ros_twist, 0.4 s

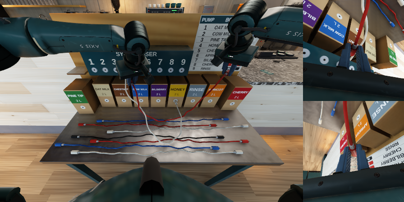R 526 -328 1111, 33 -39 -86, 74 67 -2, 14. L 507 90 1071, 44 24 -86, -49 87 0, 14. Base. Head 0 41. Camera 114 0 1304, 75 0 -66, 0 -100 0

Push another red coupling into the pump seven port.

right_twist: {linear: {x: 0.012, y: 0.104, z: 0.023}, angular: {x: 0.01, y: 0.02, z: 0.63}}
right_gripper: {position: 0.000}
left_twist: {linear: {x: -0.015, y: -0.219, z: -0.054}, angular: {x: 0.00, y: 0.00, z: -0.73}}
left_gripper: {position: 0.000}
cmd_vel: {linear: {x: 0.000, y: 0.000}, angular: {z: 0.000}}
head: {pan: 0.00, tilt: 0.00}
